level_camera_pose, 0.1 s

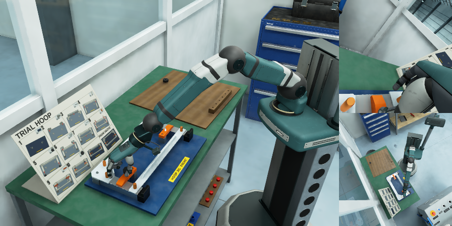R -184 842 860, -14 99 -6, -92 -15 -36, 27, tips 19 19 124, 15 77 126, 6 44 74. Base. Camera 1746, 0 55 83, 100 -1 0
R454711465486599494408485464027t500500500i500500500m500500500 B500500500

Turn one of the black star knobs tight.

R454710465485599494408484464022t495505499
